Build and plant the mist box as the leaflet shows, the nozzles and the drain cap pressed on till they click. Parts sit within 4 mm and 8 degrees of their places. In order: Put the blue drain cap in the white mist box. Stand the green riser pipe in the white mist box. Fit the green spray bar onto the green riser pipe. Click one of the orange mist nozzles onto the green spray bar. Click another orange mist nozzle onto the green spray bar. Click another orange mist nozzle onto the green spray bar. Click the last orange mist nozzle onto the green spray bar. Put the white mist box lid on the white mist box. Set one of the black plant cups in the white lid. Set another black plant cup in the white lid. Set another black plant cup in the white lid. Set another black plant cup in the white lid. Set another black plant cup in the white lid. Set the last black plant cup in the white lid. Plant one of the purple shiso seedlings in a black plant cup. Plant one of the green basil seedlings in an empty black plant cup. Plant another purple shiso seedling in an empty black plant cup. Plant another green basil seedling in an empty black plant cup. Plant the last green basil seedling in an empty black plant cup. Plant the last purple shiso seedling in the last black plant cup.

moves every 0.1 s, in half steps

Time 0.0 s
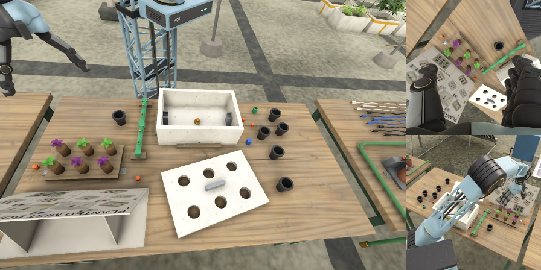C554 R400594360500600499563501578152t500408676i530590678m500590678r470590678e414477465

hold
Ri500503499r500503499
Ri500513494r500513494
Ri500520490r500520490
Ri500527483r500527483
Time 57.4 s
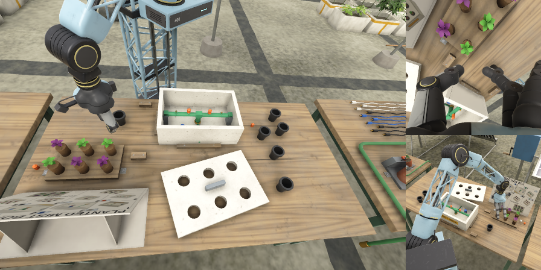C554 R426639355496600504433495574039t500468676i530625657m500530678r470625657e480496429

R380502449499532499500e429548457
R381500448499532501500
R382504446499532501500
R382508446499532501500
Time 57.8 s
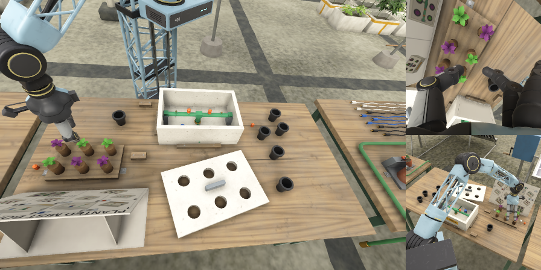C554 R401640345498600505451495587039t500468676i530625657m500530678r470625657e466508420

R380512449499530501500
R382518449497530500500
R385528449497532500500
R387540451499532501500
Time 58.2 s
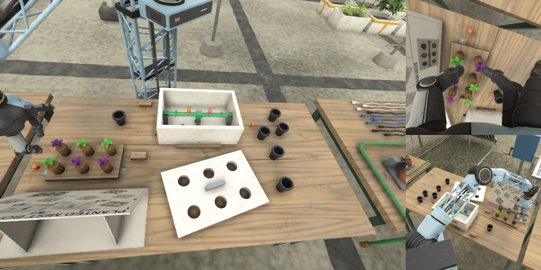C554 R377644334499600505472495596039t500468676i530625657m500530678r470625657e449525413

R399558455499530501500
R417572463499528501500
R445580475497522500500
R469580485497512500500
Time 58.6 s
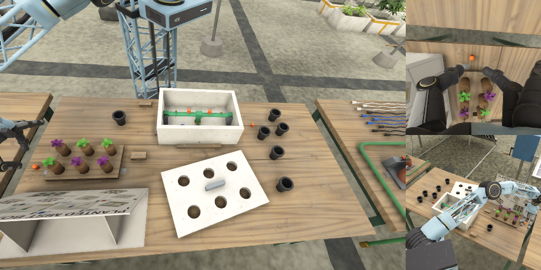C554 R362659328500600506490494599039t500468676i530625657m500530678r470625657e431549409

R489562494
R497540497
R501516499
hold
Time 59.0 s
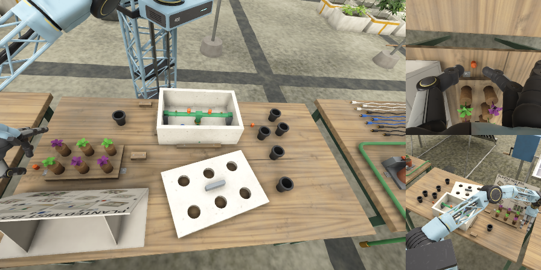C554 R361666327500600505490495599039t500468676i530625657m500530678r470625657e428556409

hold
R500500500500502500500
hold
R503506503t500504500m500496500
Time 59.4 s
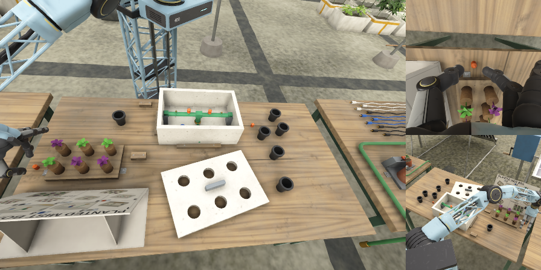C554 R361666327500600505491495599039t500468676i530625657m500530678r470625657e428556409

R506514506t500506500m500495500
R507528507m500495500
R504538504t500506500m500495500
R501538504t500506500m500495500
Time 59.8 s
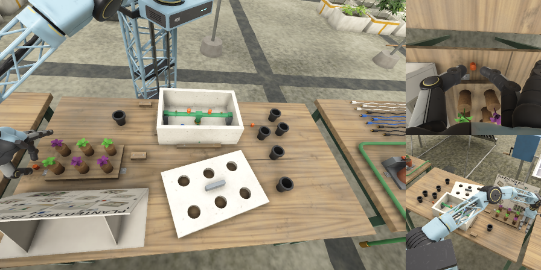C554 R362672328500600505491495599026t500474676i530625657m500524678r470625657e429558408

R500528503t500506500m500495500
R501516501t500506500m500495500
Rt500506500m500495500
Rt500506500m500495500
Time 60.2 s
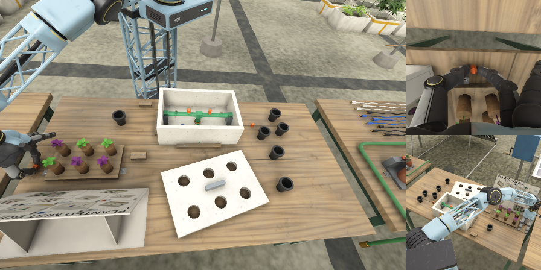C554 R362675328500600505491495599014t500481676i530625657m500518678r470625657e429561408

Rt500506500m500495500
Rt500506497i500499501m500490496r500499501
Rt500518491i500496503m500471485r500493506
R499488501t500528484i500493506m500456472
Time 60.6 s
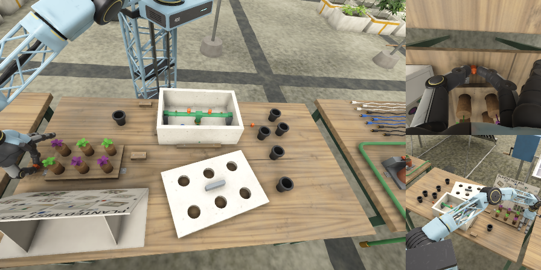C554 R362675328500600505491495599009t500484675i530622660m500516678r470621660e429560408

R499470501t500531483i500493506m500453470r500492506
R504438502i500492506m500453470r500492506
R510408504i500492506r500492506
R521392510500490500500i500492506r500492505
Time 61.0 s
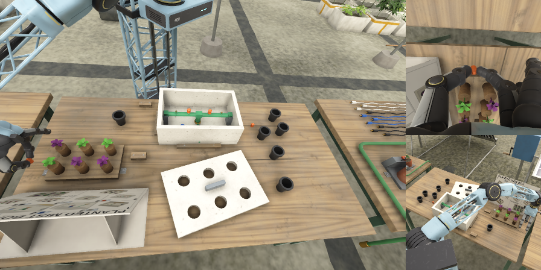C554 R363661329500600505491495599008t500484675i530612667m500516677r470612667e431552409

R533398521501470499500i500492505r500492505
R549418525500452497500i500494504r500492505
R552438528502438496500r500492505
R554452531502430496500i500496502r500492504
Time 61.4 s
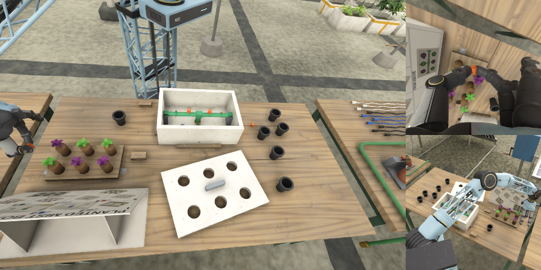C554 R373646334500600504456496590008t500484675i530606671m500516677r470602673e440531412

R556462532502426496500i500498501r500494503
R561466533500426494500i500498501r500496502
R564472535500426494500i500497501r500496502
R564476535502426496500
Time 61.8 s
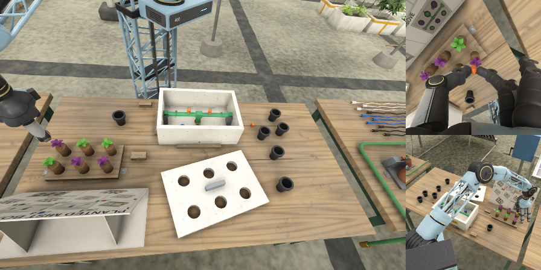C554 R385639341501600503417499555008t500484675i530601674m500516677r470596676e445515418

R566482534502426496500i500497502
R567484536500428494500i500495502
R566488537499428496500
R566488537499426496500i500498500
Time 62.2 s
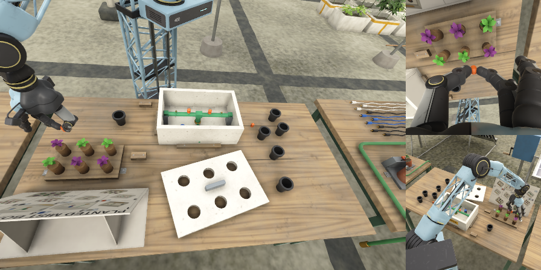C554 R398636348501600503400501506008t500484675i530596676m500516677r470595676e449502425

R568492537500426497500i500498501
R566494537500428497500
R566496537499428496500
R566496537500426494500
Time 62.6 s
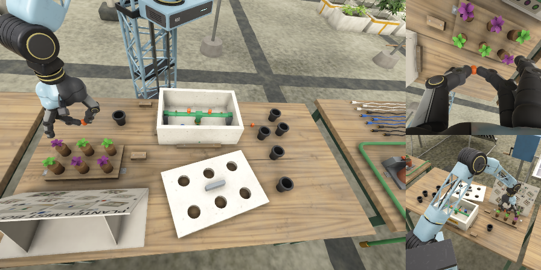C554 R412635355501600502410502455008t500484675i530594677m500516677r470595677e451492432

R566498537500426494500
R567500536499426496500
R568500537499428496500
R567500536497428497500
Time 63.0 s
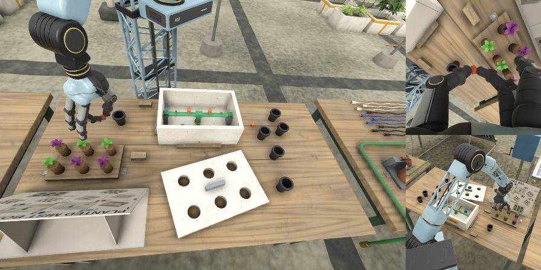C554 R426635363502600502445503416008t500484675i530594677m500516677r470595677e451485438

R566502537497428497500
R566504537500426497500
R566502537500426497500
R567502536499426496500
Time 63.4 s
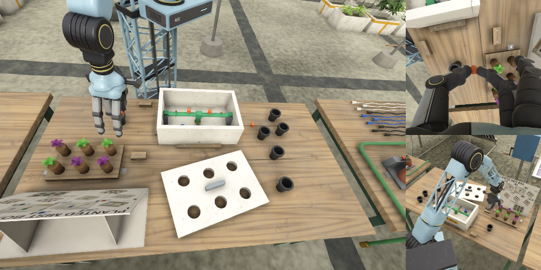C554 R440636370502600502495502400008t500484675i530594677m500516677r470595677e451480444

R568502537497428497500
R567502538497428497500
R568504537497428497500
R566502537497426497500
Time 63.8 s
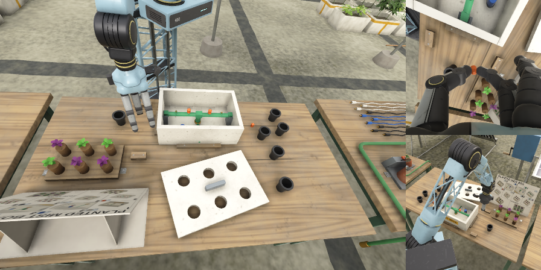C554 R454636377503600501545499411008t500484675i530594677m500516677r470595677e450477448

R566502537497426497500
R567502536497428497500
R567502536497428497500
R567504536497428497500
